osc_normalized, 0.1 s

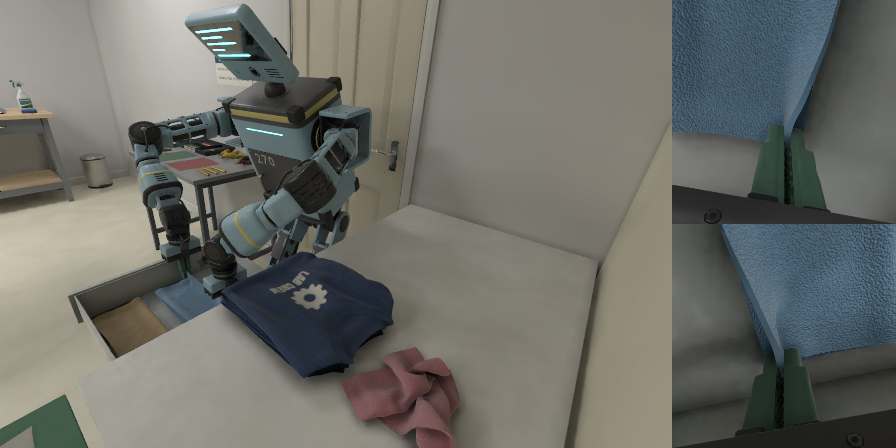R 444 -101 722, 1 5 -100, 99 -11 1, 3. L 460 144 718, -1 -2 -100, -100 10 0, 3. Base. Camera 894 807 1353, -75 -51 -43, -58 81 4

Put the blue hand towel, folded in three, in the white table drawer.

[-0.003, 0.000, -0.002, 0.000, 0.000, 0.000, 0.95, -0.003, -0.001, -0.004, 0.000, 0.000, 0.000, 1.00, 0.000, 0.000, 0.000]
